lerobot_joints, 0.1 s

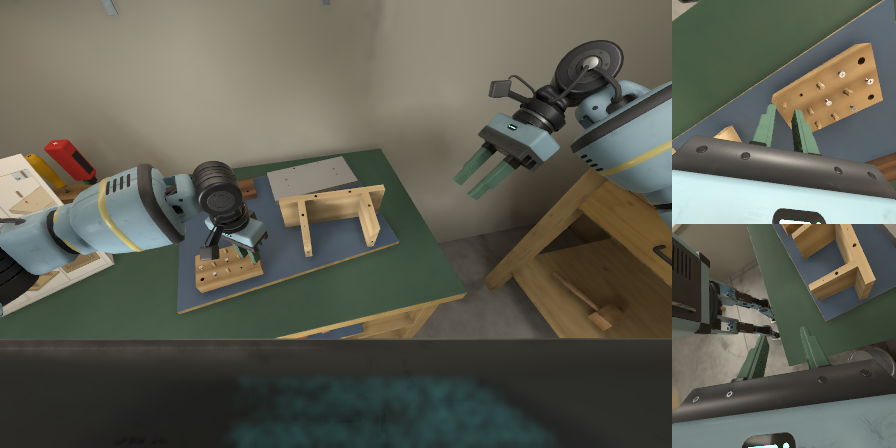R joints 76 48 -49 87 -69 103 -50, 450 -246 274, -24 56 -79, 97 11 -21, 45. L joints 76 44 -79 108 72 -90 -142, 418 201 87, 0 0 -100, 41 91 0, 24. Torso joints 512. Base. Head 0 50. Camera 96 0 583, 64 0 -77, 0 -100 0
{"right_j1.pos": 76.1, "right_j2.pos": 48.0, "right_j3.pos": -48.8, "right_j4.pos": 87.4, "right_j5.pos": -68.9, "right_j6.pos": 103.2, "right_j7.pos": -49.7, "right_grip.pos": 41, "left_j1.pos": 75.5, "left_j2.pos": 43.7, "left_j3.pos": -79.5, "left_j4.pos": 107.8, "left_j5.pos": 72.3, "left_j6.pos": -89.5, "left_j7.pos": -141.8, "left_grip.pos": 22, "t1.pos": 512.4, "forward.pos": 0.0, "left.pos": 0.0, "turn_left.pos": 0.0, "pan.pos": -0.1, "tilt.pos": 50.0}

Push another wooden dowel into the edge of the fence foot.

{"right_j1.pos": 76.1, "right_j2.pos": 48.0, "right_j3.pos": -48.8, "right_j4.pos": 87.4, "right_j5.pos": -68.9, "right_j6.pos": 103.2, "right_j7.pos": -49.7, "right_grip.pos": 41, "left_j1.pos": 75.3, "left_j2.pos": 43.7, "left_j3.pos": -79.6, "left_j4.pos": 107.6, "left_j5.pos": 72.0, "left_j6.pos": -89.3, "left_j7.pos": -141.8, "left_grip.pos": 22, "t1.pos": 512.4, "forward.pos": 0.0, "left.pos": 0.1, "turn_left.pos": 0.0, "pan.pos": 0.0, "tilt.pos": 50.0}
